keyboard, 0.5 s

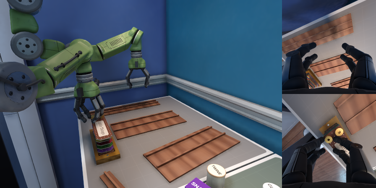R -215 291 621, 0 100 0, 97 0 -24, 22, tips 18 -19 147, 18 19 147, -18 18 147, -18 -19 147. L -28 247 917, 0 100 0, 100 0 -2, 67, tips 18 42 147, 18 -42 146, -18 -42 147, -18 42 147. Base. Camera 386, -2 31 95, 100 5 0

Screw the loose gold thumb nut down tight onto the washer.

R> x7 thumb 0 2 -1 index 0 -4 -1 middle 0 -3 -1 ring 0 2 0
